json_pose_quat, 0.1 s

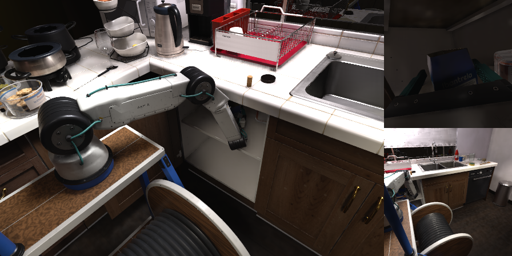R 183 -804 665, 66 -73 18, -74 -67 0, 110. Camera -404 108 1410, 55 -56 -63, -75 -66 -7
{"arm": {"position": [0.183, -0.804, 0.665], "rotation": [0.311, 0.585, -0.260, 0.702], "gripper": 0.110}}

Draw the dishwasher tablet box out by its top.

{"arm": {"position": [0.186, -0.802, 0.665], "gripper": 0.107}}
